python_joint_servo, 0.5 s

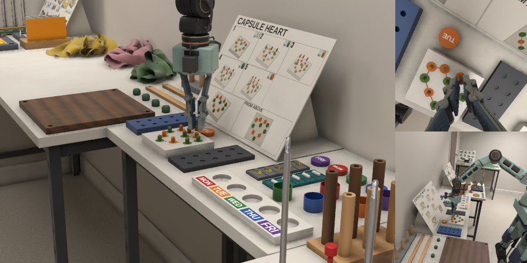R joints 27 60 30 83 -38 46 -23, 598 -82 63, 1 -1 -100, 64 -77 1, 9. Torso joints 436. Base. Camera -197 -1340 535, 51 80 -32, 84 -54 0
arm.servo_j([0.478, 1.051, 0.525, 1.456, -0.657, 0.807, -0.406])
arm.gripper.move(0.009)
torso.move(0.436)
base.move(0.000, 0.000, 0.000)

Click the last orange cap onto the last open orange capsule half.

arm.servo_j([0.471, 1.064, 0.518, 1.450, -0.659, 0.798, -0.402])
arm.gripper.move(0.000)
